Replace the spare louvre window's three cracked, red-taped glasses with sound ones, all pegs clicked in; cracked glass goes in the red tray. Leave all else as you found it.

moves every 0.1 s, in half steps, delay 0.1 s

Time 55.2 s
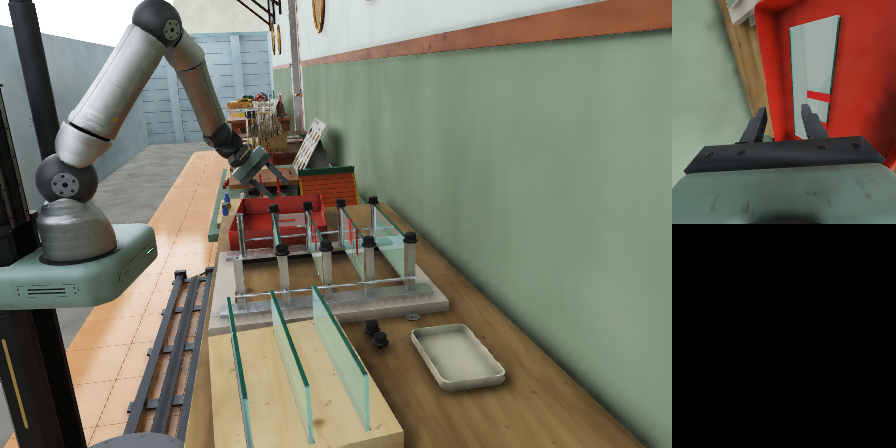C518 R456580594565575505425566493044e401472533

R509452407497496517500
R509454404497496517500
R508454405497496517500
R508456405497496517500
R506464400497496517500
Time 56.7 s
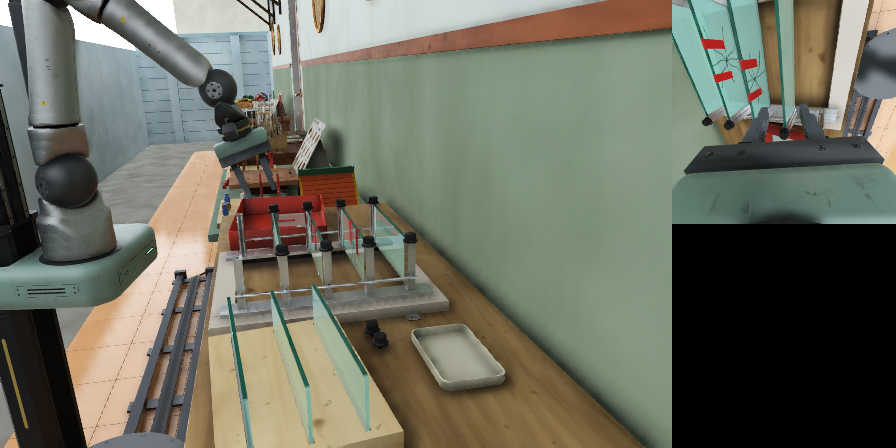C518 R455566508526597504406526480044e365458509

R494508392496496514500
R493508391495496516500
R493508391495498516500
R493508391496498514500e528510449
R493508391498496515500
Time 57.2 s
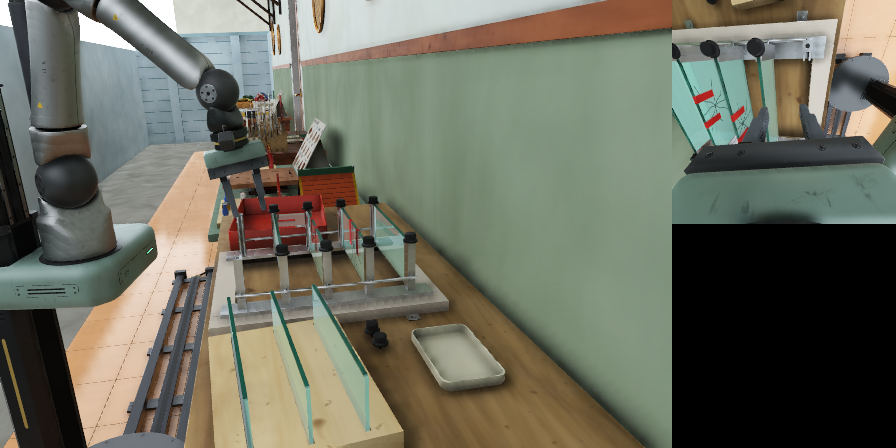C518 R453569481513599502404513477044e373460498

R493508391498496515500
R493508394496498514500
R494506392495498511500
R496508394497498508500
R496508401500498504500
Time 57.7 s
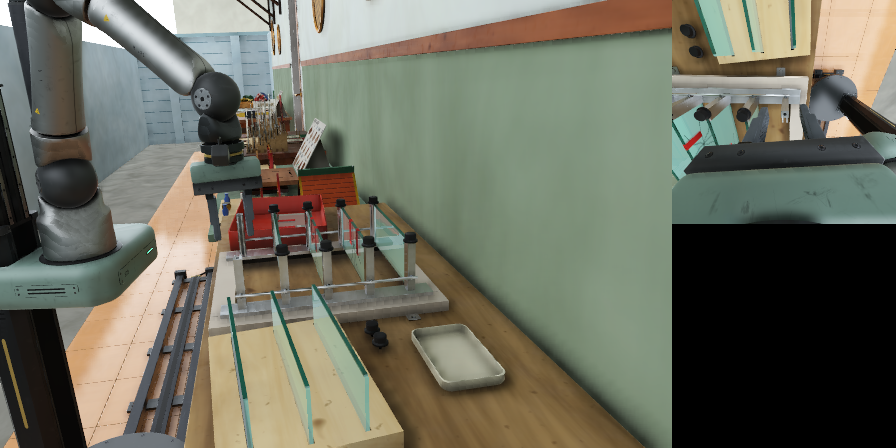C518 R451571451501600500403501474044e380465483

R495508414499500502500
R496506439
R499502464
R500500481
hold
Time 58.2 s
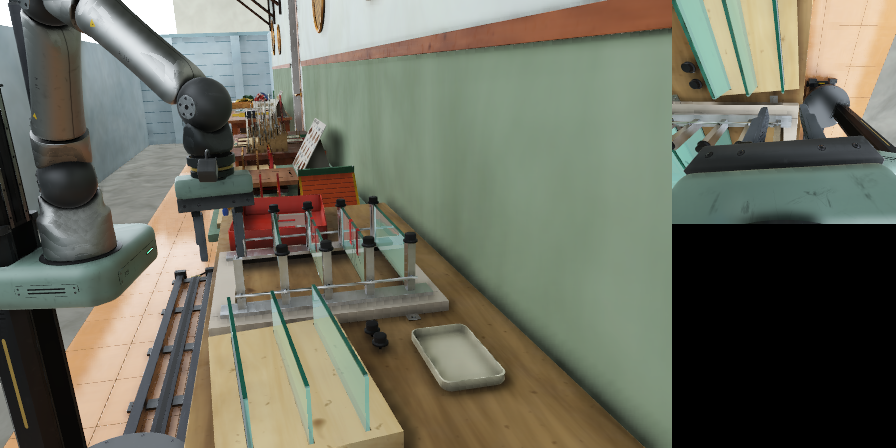C518 R450572435500600500403500474044e382468475

hold
R500500500
hold
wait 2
R508510476
R518522450
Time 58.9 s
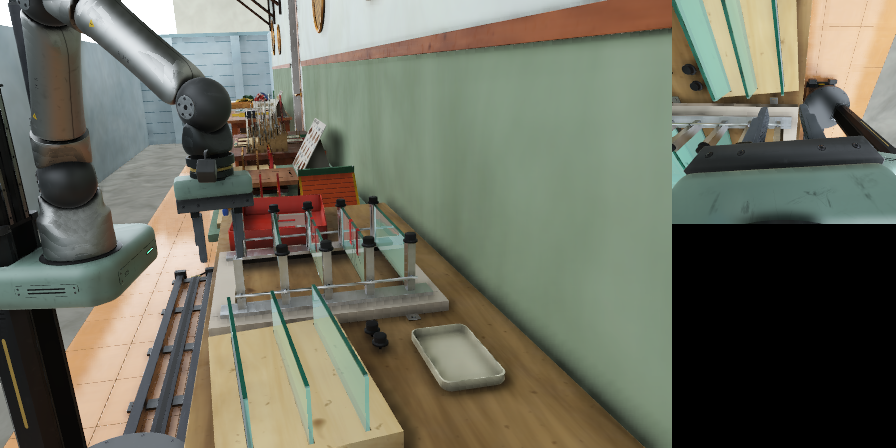C518 R451573434500600500403500474044e383469474

R524532425
R526536414
R526544410
R527550413
R524554425
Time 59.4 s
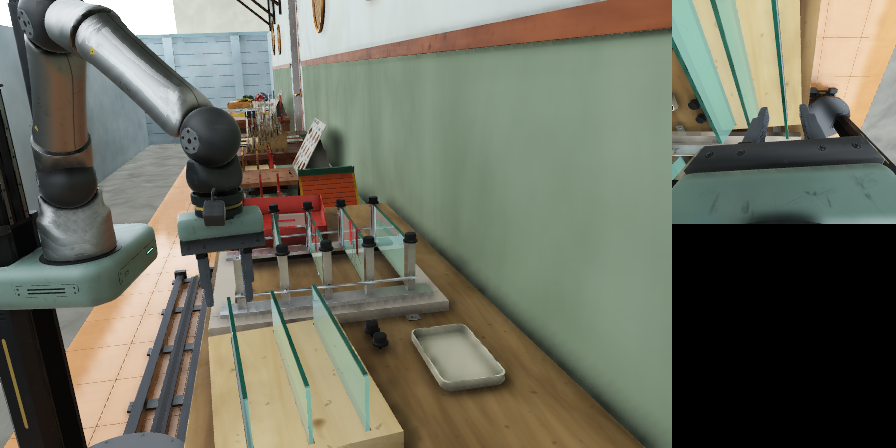C518 R459585409500600500404500474044e392483457

R517554440
R508544465
R504532486
R502516497
R500506500
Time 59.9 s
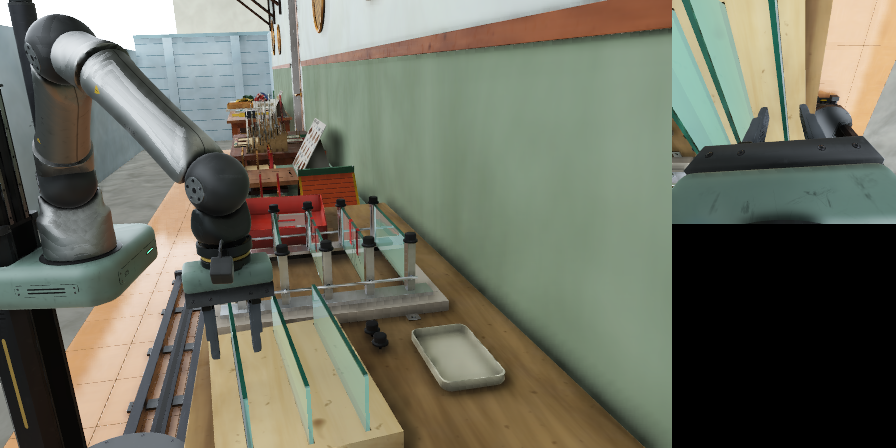C518 R460594402500600500403500474044e397492450

hold
R500500500500500500460
R500500500500500500460
R500500500500500500467
hold
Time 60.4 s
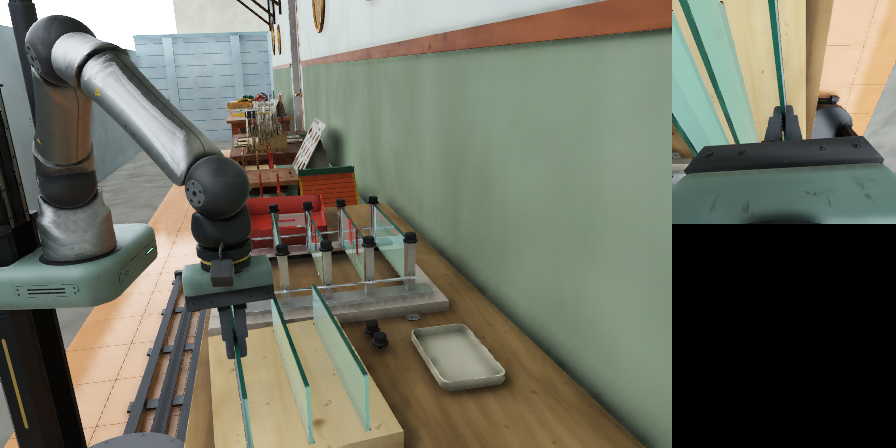C518 R460595402500600500403500474005e397492450

hold
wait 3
R502474501
R502448501
R498428503
R496418510
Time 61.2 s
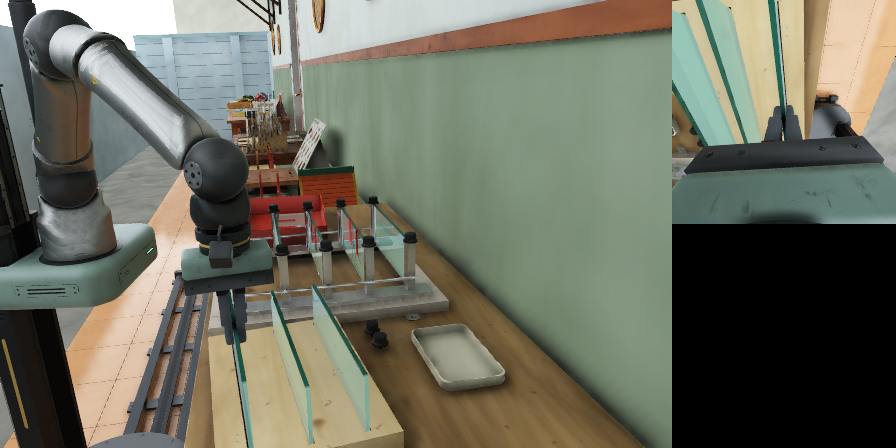C518 R460583403500600500404500474005e395488452

R494408520
R490404534
R487406546
R486412555
R487436572
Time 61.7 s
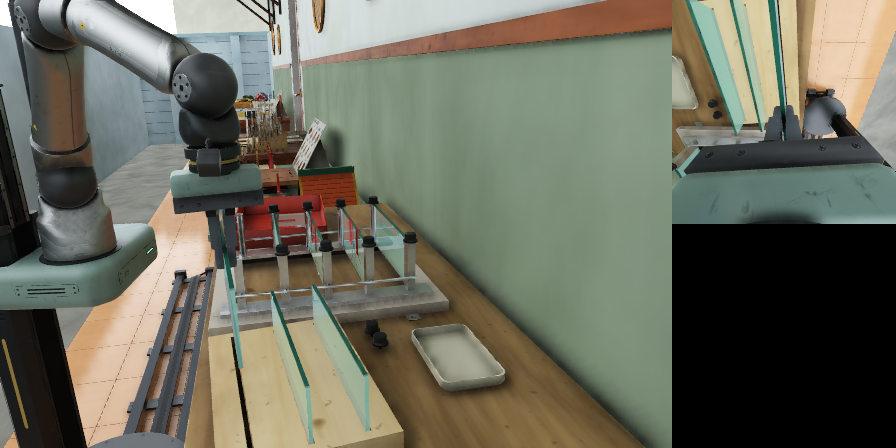C518 R458560413500600500403500474005e387476464

R486462590500502500500
R484482601500504500500
R482494604502504501500
R482500604
R483500605500502500500
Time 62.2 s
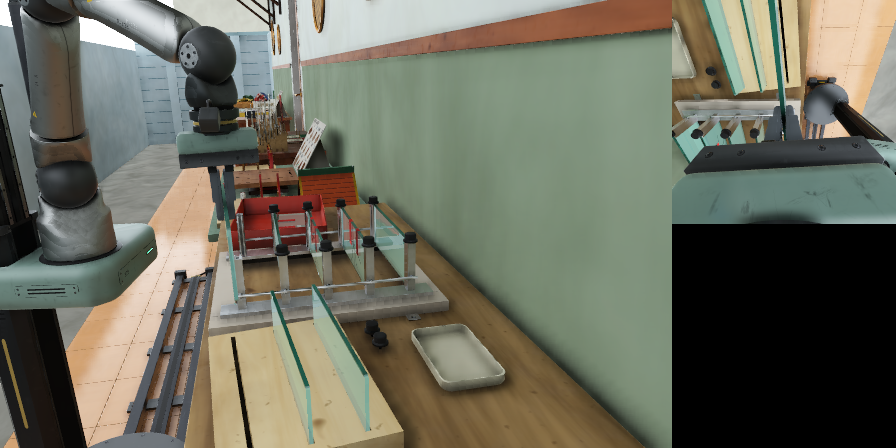C518 R453556443500600500403500477005e379465482

R484498604500504500500
R484498604
R483498603502502501500
R482498604500504500500
R483500605500504500500
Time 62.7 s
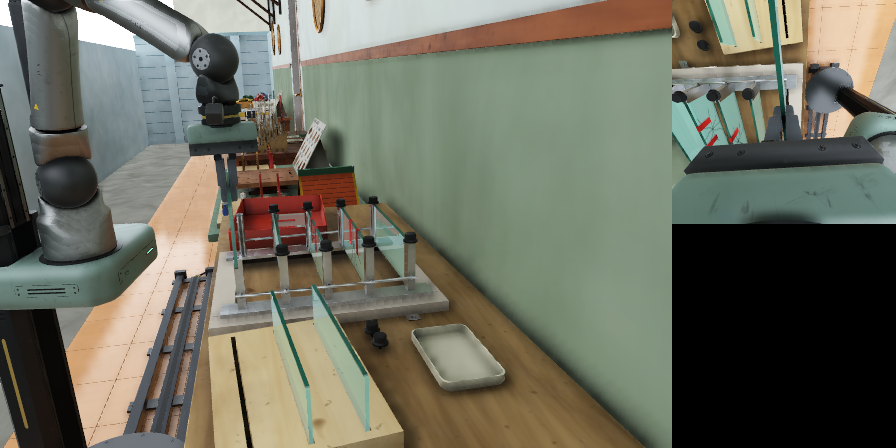C518 R449556469500600500402500480005e371460498

R483500605
R483498603502502501500
R484500601500504500500
R486510586
R489520566502502501500
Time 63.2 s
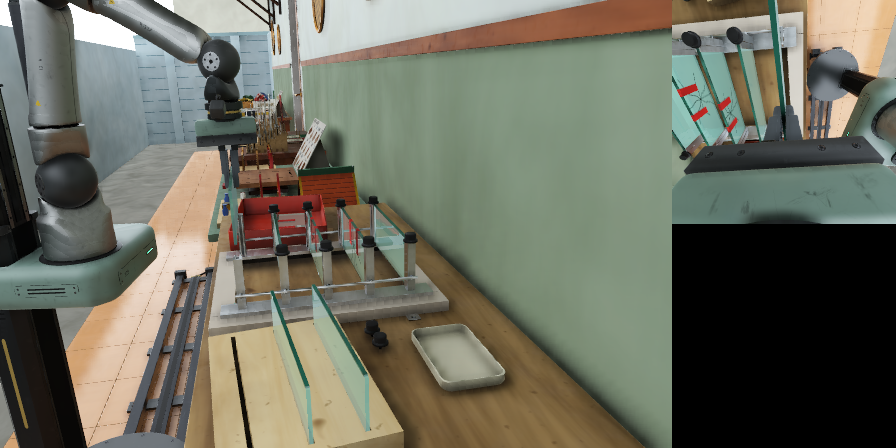C518 R444558498500600499401500483005e364458509

R494522536
R499522513
R499514502
R500506500
hold
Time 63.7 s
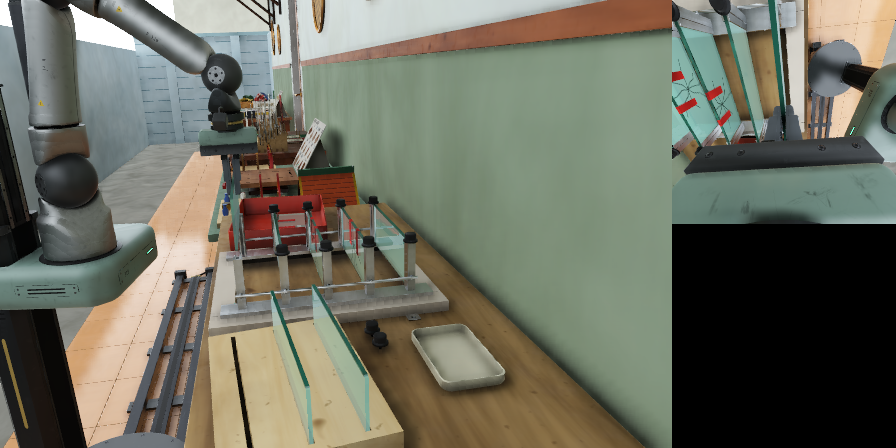C518 R443562502500600500401500483005e365458508

hold
hold
R500508500
R500518500
R500522500
R500518500
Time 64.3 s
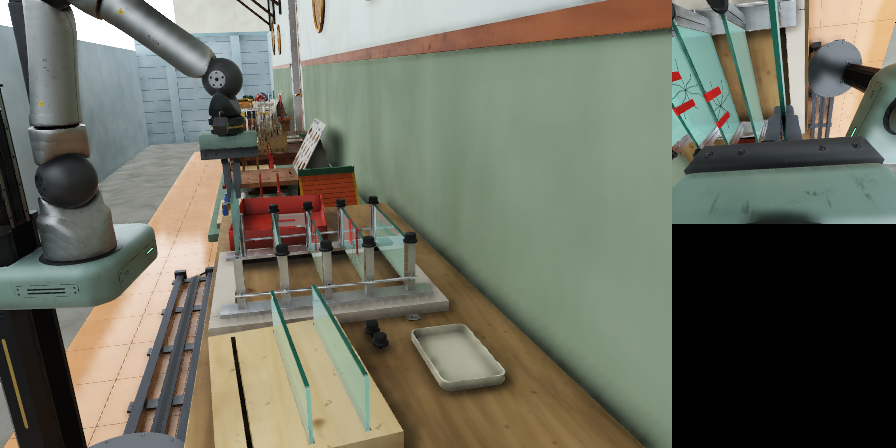C518 R444566502500600500401500483005e367458507

R500510500
hold
R500498500498500499500
hold
hold
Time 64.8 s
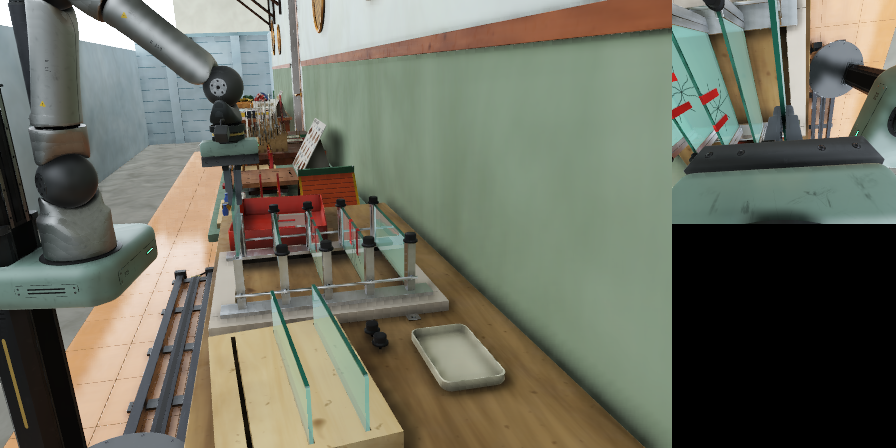C518 R444567502500600500401500483005e368458506

R500518500
R500542500
R501560498
R498566499
R500562500e547514463
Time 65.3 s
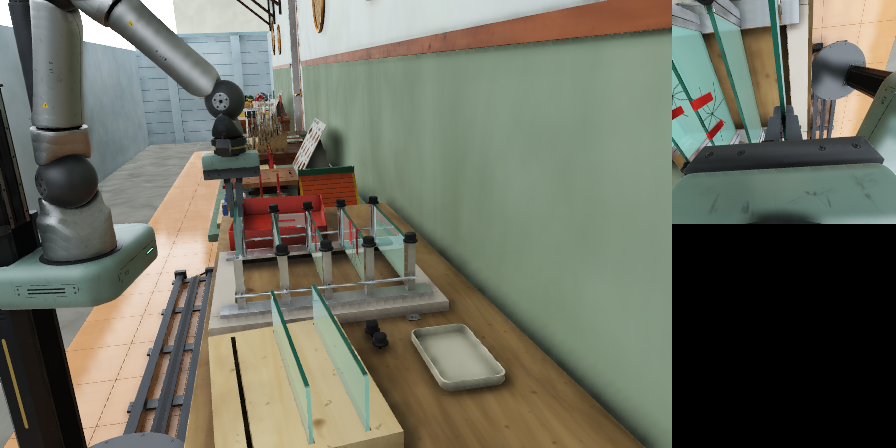C518 R444580501500600500401500483005e376460501

R499552502
R500536500
R499522502
R500510500
hold
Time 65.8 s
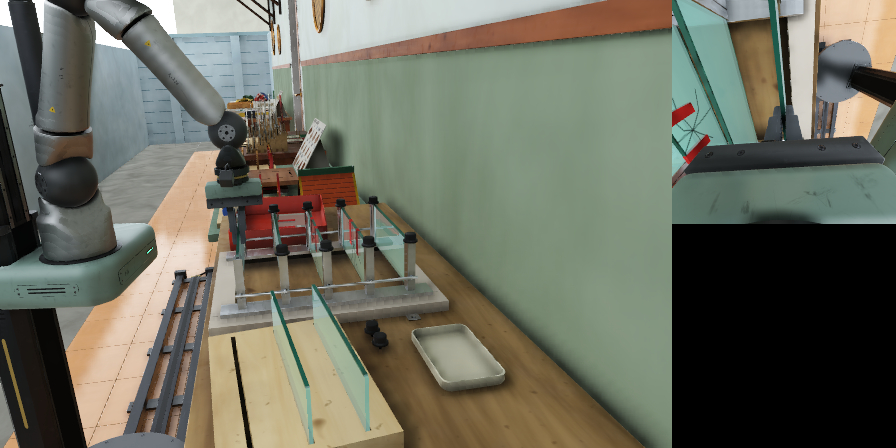C518 R444589502500600500401500483005e384463495

R501500498
hold
hold
R500498500
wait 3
R500500500500500500539
hold
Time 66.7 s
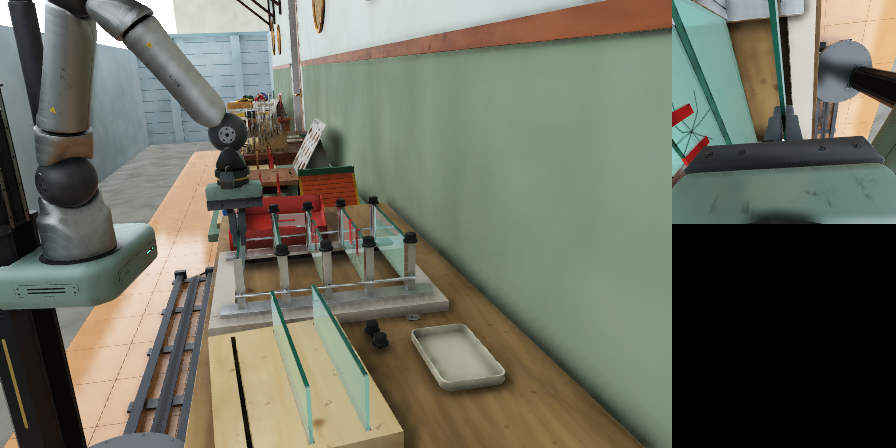C518 R444590501500600500401500483013e384463495

hold
hold
R500490500
R500466500
R504440498
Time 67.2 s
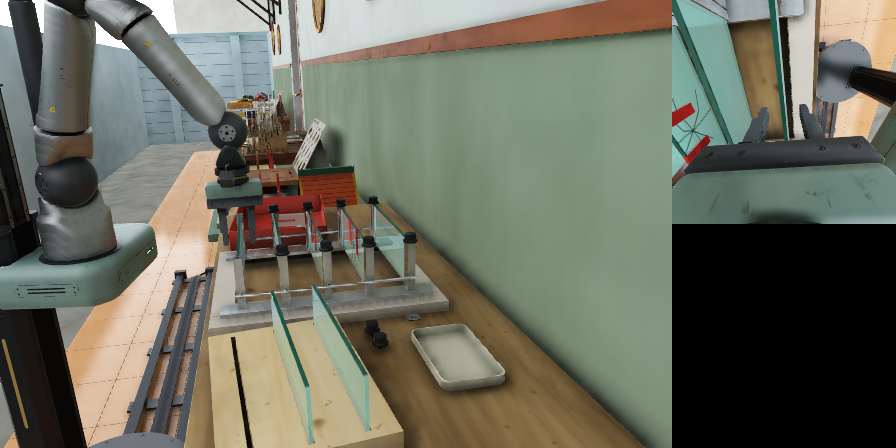C518 R444584501500600500401500483044e381462497

R518422490
R539428475
R566458459
R584486446
R590500443
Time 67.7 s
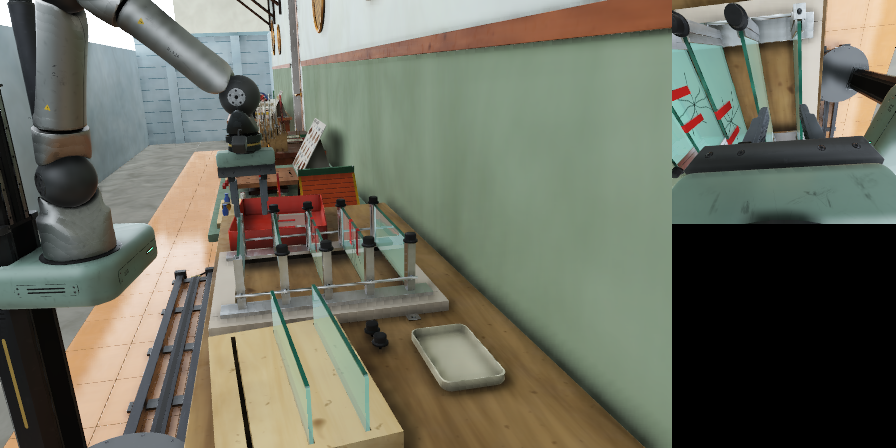C518 R457572493500600500401500483044e382463494

R590502443
R590502443
R589500445
R586502446
R578512452
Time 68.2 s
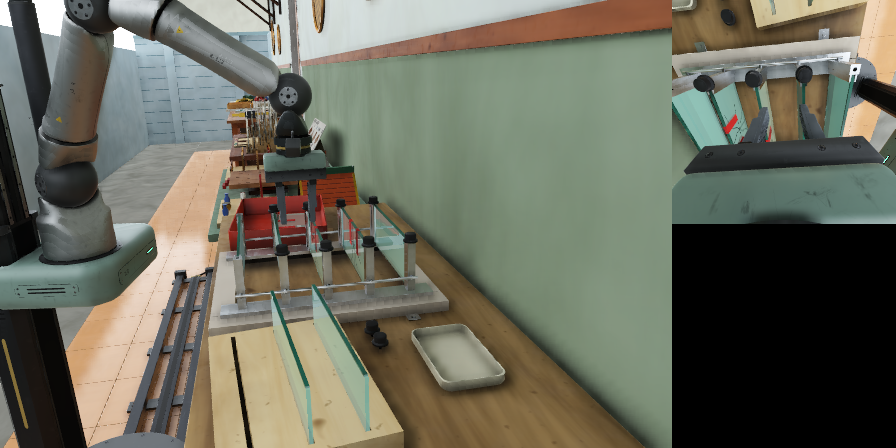C518 R482572477500600500401500483044e401474482

R556530464
R532542480
R514540492
R503528499
R499514502
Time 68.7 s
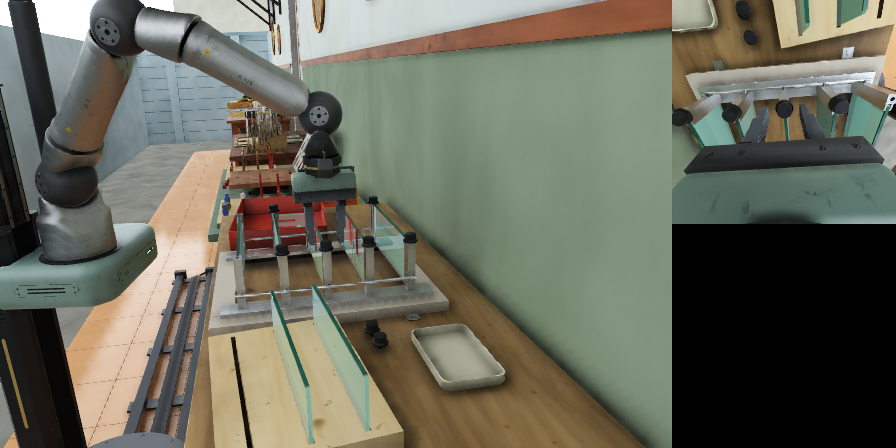C518 R490581472500600500401500483044e409482477

hold
hold
R500498500500500500460
R500498500500500500460
R500500500500500500468
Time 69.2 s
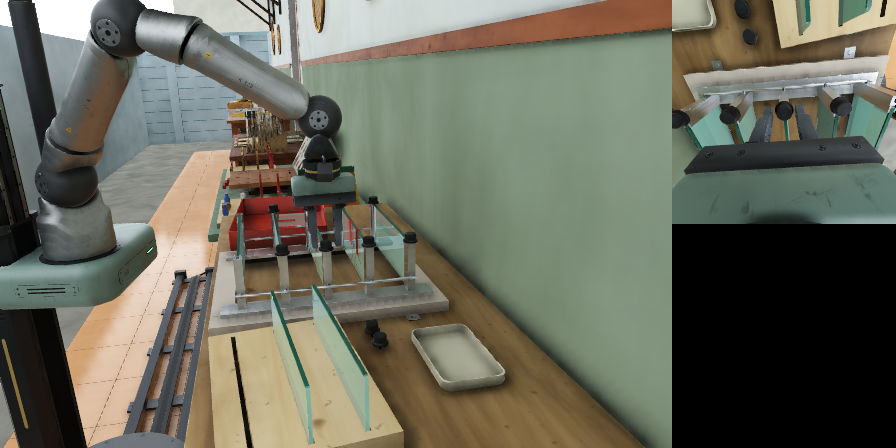C518 R490581472500600500401500483021e409482477

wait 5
R500488500
R500472500
R491446499
R479428496
R445454489
